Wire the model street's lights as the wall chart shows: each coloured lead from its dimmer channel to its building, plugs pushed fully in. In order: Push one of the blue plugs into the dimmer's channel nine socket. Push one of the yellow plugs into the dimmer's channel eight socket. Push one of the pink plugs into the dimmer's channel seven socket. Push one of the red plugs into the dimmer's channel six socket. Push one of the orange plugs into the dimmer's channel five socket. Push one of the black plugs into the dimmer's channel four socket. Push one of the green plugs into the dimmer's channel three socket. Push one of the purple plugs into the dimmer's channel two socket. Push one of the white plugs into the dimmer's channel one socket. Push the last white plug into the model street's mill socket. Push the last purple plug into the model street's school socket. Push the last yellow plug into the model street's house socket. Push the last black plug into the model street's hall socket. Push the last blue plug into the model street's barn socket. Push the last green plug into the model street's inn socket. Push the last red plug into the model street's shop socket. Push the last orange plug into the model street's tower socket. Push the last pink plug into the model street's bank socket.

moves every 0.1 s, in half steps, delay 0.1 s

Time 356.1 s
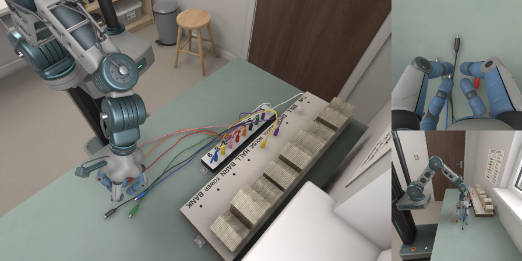C553 R447647316475594476500525597022t500479658i520500657m500521657r479500657e430536369

hold
hold
R491506492500502500500
R481514482500504500500
R469522471500506500500
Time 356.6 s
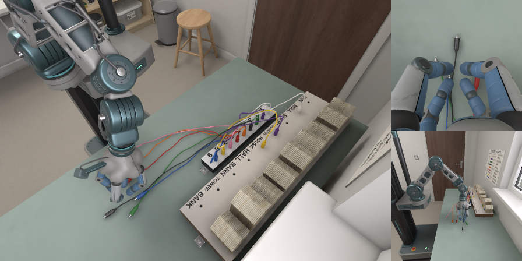C553 R446648314475594477501524597022t500479658i520500657m500521657r479500657e429537367

R464526465500508500500
R461528465500508500500
R465526467500506500500e486522475
R473524476e488520481
R482520486499502499500e495514486
